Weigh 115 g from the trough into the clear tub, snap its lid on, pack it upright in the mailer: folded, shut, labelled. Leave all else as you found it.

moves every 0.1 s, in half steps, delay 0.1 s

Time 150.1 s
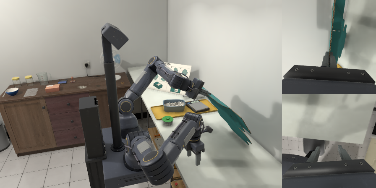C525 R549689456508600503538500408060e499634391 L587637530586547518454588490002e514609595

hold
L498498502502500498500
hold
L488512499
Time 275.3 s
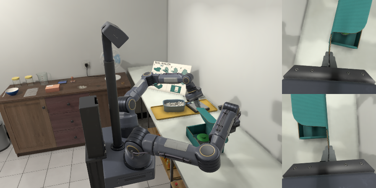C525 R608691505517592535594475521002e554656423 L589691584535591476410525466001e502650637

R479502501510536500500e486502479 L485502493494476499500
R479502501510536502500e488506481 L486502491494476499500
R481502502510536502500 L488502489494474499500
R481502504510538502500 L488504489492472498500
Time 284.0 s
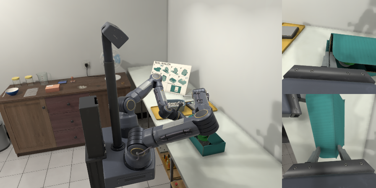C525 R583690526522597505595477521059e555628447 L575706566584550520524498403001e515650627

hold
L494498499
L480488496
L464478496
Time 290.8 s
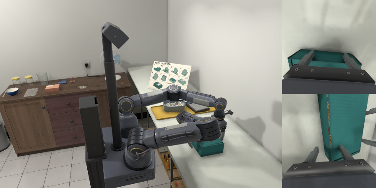C525 R573720524542590510588457519070e559637447 L610720545500600500522500402100e542656583

R498478500e495492493 L507480506
R498452498500502502466e489478487 L513456513500500500460
R498442489503506507500 L501430521500502498460
R498450481505512513500 L480420526501504496460
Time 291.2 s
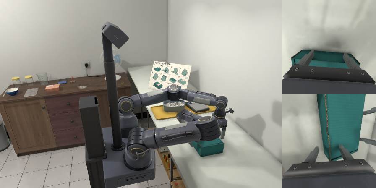C525 R573717524542590509588457519070e558635446 L612718546500600500522500402100e542655582

R500460471508518520500 L453430537502508492500
R502466466509522525500 L431450544501512488460e452456606
R500470463509522525500 L417462549501514486460e440460612
R500470463511522525500 L411462550501514486472e430458603
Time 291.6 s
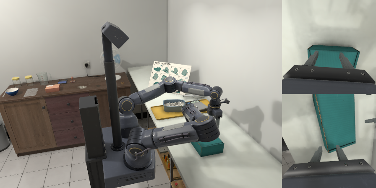C525 R573706518530595510595469506039e553630437 L604702553506600501516500401063e535644597

R500468463511522525500 L411462550503514486500e425458590
R500470463509522525500 L421466544503514488500e426464574
R500470465508522526500 L449478527
R501470467509522525500 L479492510500504498500
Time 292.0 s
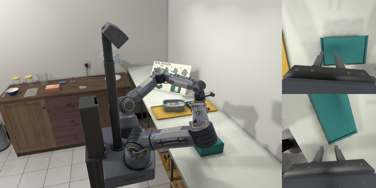C525 R573700510514598514599488489036e548630427 L586695563517599501506500400035e519635616

R503480478507514516500
hold
hold
R496500501
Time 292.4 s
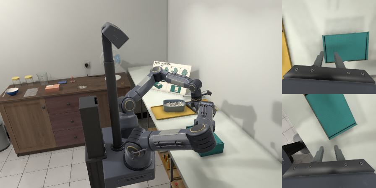C525 R574696506504598517598500478036e545630422 L584694565518598501504501400035e517634618

R498494498500500498476 L497496505496498499500
R511466488502502498500e490496488 L495482530487492493500
R521434478507504497500e480490479 L493466558476488487500
R527418473509506498500 L492458574471486485500
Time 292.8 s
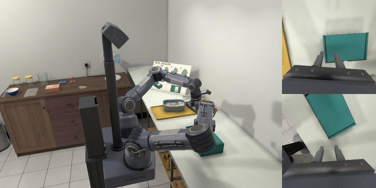C525 R575693505504598518598500478036e544630421 L584693567519598498507496400035e514634621

R529416472509504498500 L493458576469484485500e420516564
R529418472509504498500 L496458575469484485500e424524557
R529416472509504498500 L496456575469484485500e423528552
R529418472509506498500 L494456572469484485500e427528543
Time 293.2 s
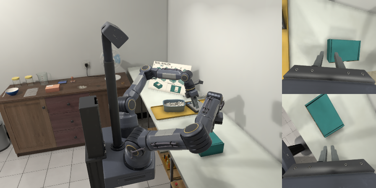C525 R581676499506597524597500475012e538626417 L583684583531593479516473405035e497636635

R529416472509506496500 L494456574469484485500e430532538
R529418472509504496500 L494456574469484485500e438534531
R527422473509504498500 L493454576469484483500e442538528
R516450483 L494454574469484483500e450540524
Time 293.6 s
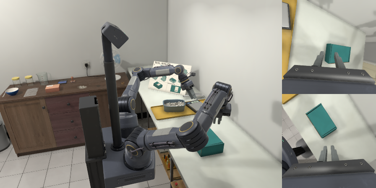C525 R588659493510595530596500471012e534622416 L582675598544582463522450416035e482642643

L493454576469484485500e455540519
L494456574471484485500e462540514
L496454575471484485500e473538510
L496452575469484485500e475538509
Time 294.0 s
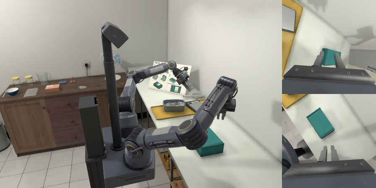C525 R590652491510594532595500470012e534621417 L581665615558566453524431432035e472650647

L494454574469484485500e478536507
L493454576471484485500e485532505
L493454576471484483500
L493452576469484483500
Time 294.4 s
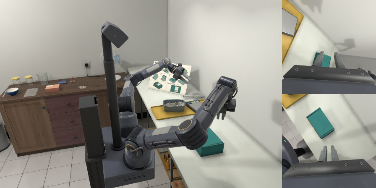C525 R590653491510594532595500470012e534621417 L580655631570548447523415453035e467657649

L492450580469484485500
L492452580471484485500
L493452578471484483500e508524500
L492452580469484483500
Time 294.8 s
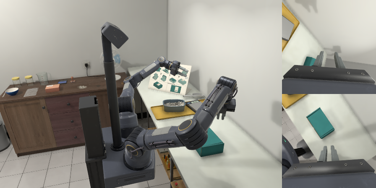C525 R590653491510594532595500470012e534621417 L579646648581527448516404475035e466662649

L494456574471484485500
L496470546481490492500
hold
hold
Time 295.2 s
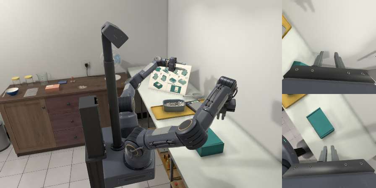C525 R590653491510594532595500470012e534621417 L578638663588509453508400496035e468664649

hold
hold
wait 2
L499498496
hold
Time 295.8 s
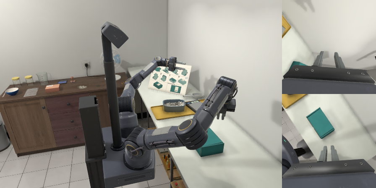C525 R590653491510594532595500470012e534621417 L578637663588509453508400496035e469664649

hold
hold
B500501500
B500505500
B501511500
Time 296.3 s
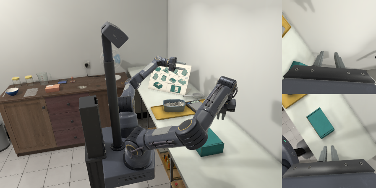C525 R590653491510594532595500470012e534621417 L578637663588509453508400496035e468664649

B501517500
B501522499
B501527499
B502532499
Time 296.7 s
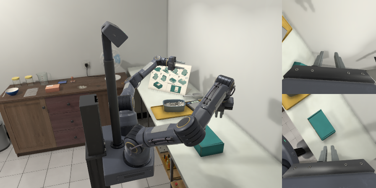C525 R589653497510594532595500470012e533621423 L577637669588509453508400496035e467664655

B502538500
B502543500
B503548499
B503550499
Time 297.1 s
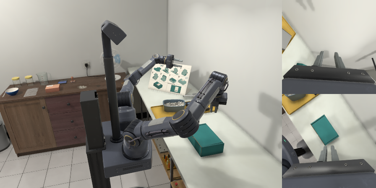C525 R586653512510594532595500470012e530621438 L575637684588509453508400496035e465664671

B503556499
B503558499
B503562499
B504565499
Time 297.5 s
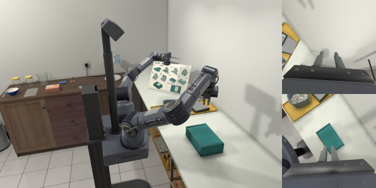C525 R582653535510594532595500470012e526621461 L571637707587509452508400496035e462664693

B504568499
B504572499
B504572499
B504573499
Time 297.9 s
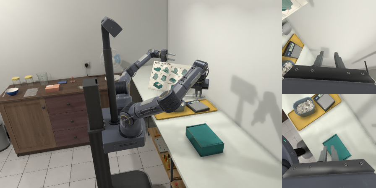C525 R578653559510594532595500469012e521621489 L568637731587509452508400496035e458664722

B504576499
B504576499
B504576499
B504577499
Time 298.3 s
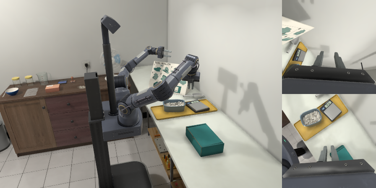C525 R573653590510594532595500469012e516621520 L563637762587509452508400496035e453664753

B504576499
B504574499
B504573499
B504572498
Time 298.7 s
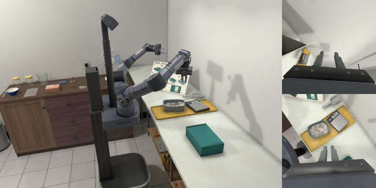C525 R568653626510594532595500469012e511621552 L558637798587509451508400496035e448664785

B504570499
B504566499
B504564499
B503561499
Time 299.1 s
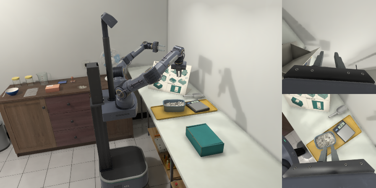C525 R563653654511594532595500468012e506621581 L554637826587509451508400496035e444664814

B503557499
B503552499
B503549499
B502543500
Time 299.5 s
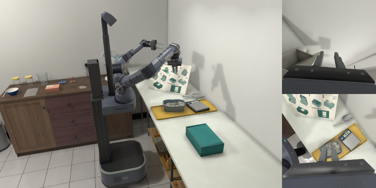C525 R559653678511594532595500468012e502621605 L551637850587509451508400496035e441664838

B502540500
B502535499
B502529499
B501524500
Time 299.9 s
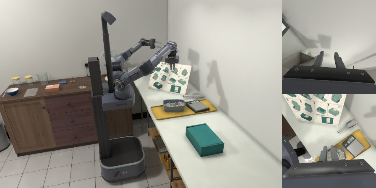C525 R557653693511594532595500468012e499621621 L549637865587509451508400496035e439664855

B501518500
B500512500
B500507500
hold
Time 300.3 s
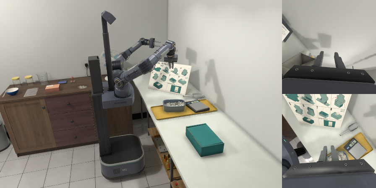C525 R556653703511594532595500468012e498621629 L547637875586509451508400496035e438664863

hold
hold
hold
hold
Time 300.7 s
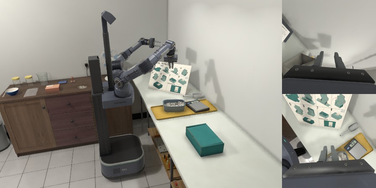C525 R556653703511594532595500468012e498621630 L547637875586509451508400496035e438664864

L500542498
L505586497
L507608497
L505608495500498500500e491572494
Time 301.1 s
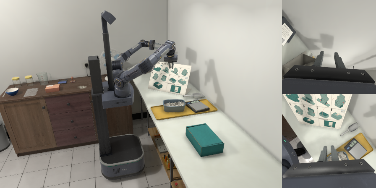C525 R555653703511594532595500468012e498621630 L548646875587509451508400496035e436669864

L505608495e496572491
L505606495e496566487
L505606497e501560486
L505608497e505560483
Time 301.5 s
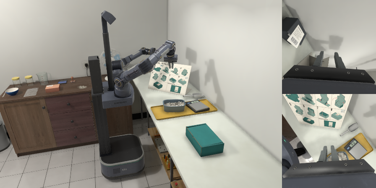C525 R555653703511594532595500468012e498621630 L549666875587509451508400496035e435684862

L507606497
L507604495500498500500
L505606497
L505598497
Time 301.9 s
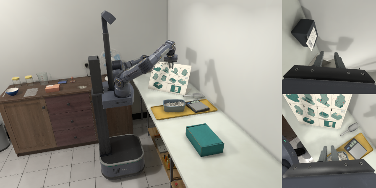C525 R555653703511594532595500468012e498621630 L551689875587509452508400496035e436696858

L503564496e516532483
hold
hold
hold
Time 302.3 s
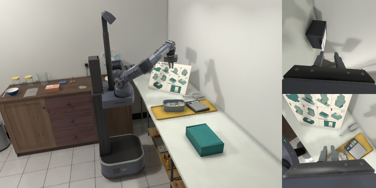C525 R556653704511594532595500468012e498621630 L552706874587509452508400496035e438703855

hold
hold
L500496500
hold
hold
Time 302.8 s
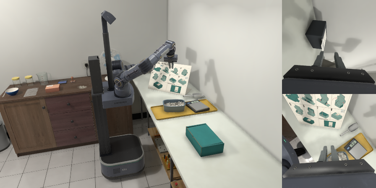C525 R555653703511594532595500468012e498621630 L552706874587509452508400496035e438702855

hold
L516518489
L535538478
L544542472
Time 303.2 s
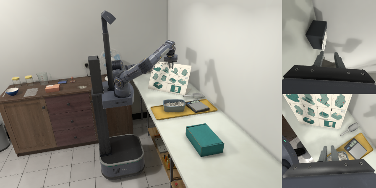C525 R555653703511594532595500468012e498621630 L555708873587509452508400496035e439703855

L540530475500500500464
L540520475
L537510477
L521502486
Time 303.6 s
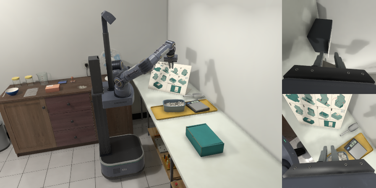C525 R556653703511594532595500468012e498621630 L564714868587509452508400496035e447705852

L505500495
hold
hold
hold
